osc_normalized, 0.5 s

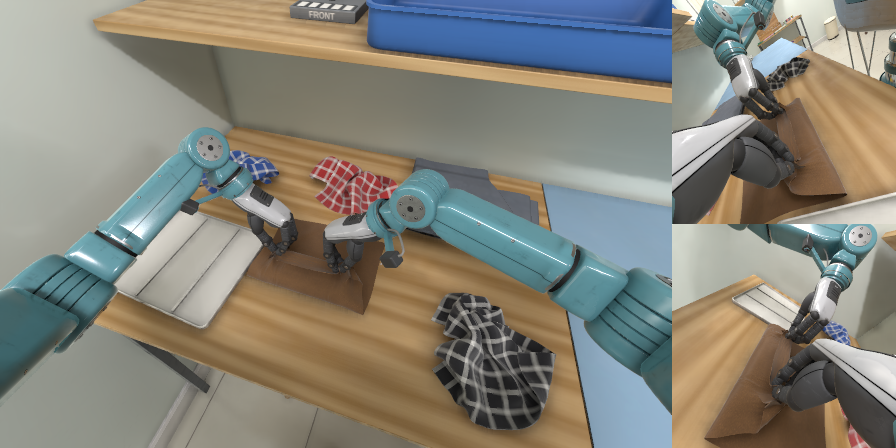R 479 49 832, -15 3 -99, 38 93 -3, 0, tips 16 45 123, 23 55 125, 3 53 124. L 503 191 833, -15 2 -99, -5 100 3, 0, tips 15 -46 122, 21 -59 125, 4 -56 123. Base. Head 9 49. Camera 160 12 1323, 65 10 -75, 15 -99 0

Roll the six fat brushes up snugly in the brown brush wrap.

[0.007, -0.003, -0.011, -0.006, 0.000, 0.001, 1.00, 0.000, 0.000, 0.000, 0.000, 0.000, 0.000, 0.000, 0.000, 0.000, 0.008, 0.000, -0.015, 0.000, 0.000, 0.000, 1.00, 0.000, 0.000, 0.000, 0.000, 0.000, 0.000, 0.000, 0.000, 0.000, 0.000, 0.000, 0.000, 0.000, 0.000]
